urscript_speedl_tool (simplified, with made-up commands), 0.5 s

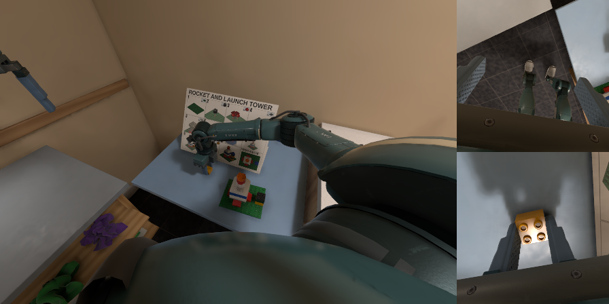R -92 543 422, -1 100 0, 43 1 90, 30. L -445 167 274, -1 100 0, 87 1 50, 110. Base. Head -30 46. Camera 1362, 0 72 70, 100 0 0

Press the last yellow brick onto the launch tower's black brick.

right: speedl(in_tool([-0.125, 0.093, -0.116, -0.01, 0.00, -0.07]), a=5)
right: rq_move(209)
left: speedl(in_tool([0.000, 0.000, 0.000, 0.00, 0.00, 0.00]), a=5)
left: rq_move(0)
set_base([0.000, 0.000, 0.000])
set_head([0.00, 0.00])
